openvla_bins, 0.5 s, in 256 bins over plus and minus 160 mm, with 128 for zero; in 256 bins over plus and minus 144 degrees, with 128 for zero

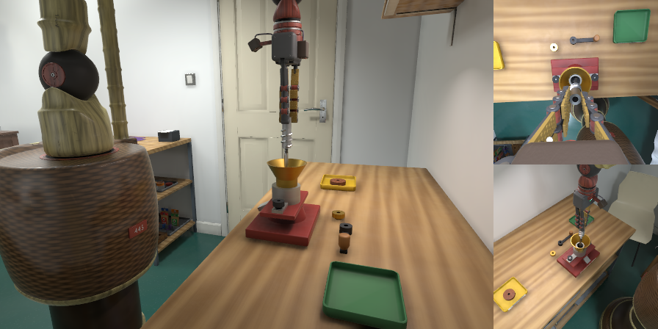R 97 -119 736, 3 97 23, -36 22 -91, 20. Base. Camera 346, -3 -97 -23

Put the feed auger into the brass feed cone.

130 181 141 128 128 128 19 128 128 128
